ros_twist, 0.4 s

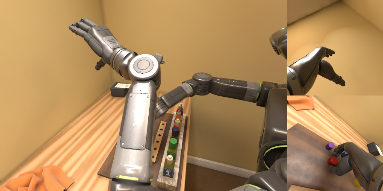R 558 161 45, -1 0 -100, 97 24 -1, 41, tips 15 18 124, 24 75 126, 6 75 125, -10 40 66, -22 39 59. L 604 275 487, 94 0 -34, -34 0 -94, 96, tips 15 12 123, 21 -106 124, 4 -106 125, -13 -107 122, -28 -104 102. Camera 199 528 574, 55 -68 -49, -78 -62 -2

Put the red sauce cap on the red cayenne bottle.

right_twist: {linear: {x: -0.001, y: -0.001, z: -0.014}, angular: {x: 0.00, y: 0.00, z: 0.00}}
right_gripper: {position: 0.030}
right_thumb: {thumb_x: 0.001, thumb_y: 0.014, thumb_z: 0.000}
right_index: {index_x: 0.000, index_y: -0.009, index_z: -0.001}
right_middle: {middle_x: 0.000, middle_y: -0.009, middle_z: -0.001}
right_ring: {ring_x: 0.000, ring_y: 0.000, ring_z: 0.000}
right_little: {little_x: 0.000, little_y: 0.000, little_z: 0.000}
left_twist: {linear: {x: 0.000, y: 0.000, z: 0.000}, angular: {x: 0.00, y: 0.00, z: 0.00}}
left_gripper: {position: 0.096}
left_thumb: {thumb_x: 0.000, thumb_y: 0.000, thumb_z: 0.000}
left_index: {index_x: 0.000, index_y: 0.000, index_z: 0.000}
left_middle: {middle_x: 0.000, middle_y: 0.000, middle_z: 0.000}
left_ring: {ring_x: 0.000, ring_y: 0.000, ring_z: 0.000}
left_little: {little_x: 0.000, little_y: 0.000, little_z: 0.000}
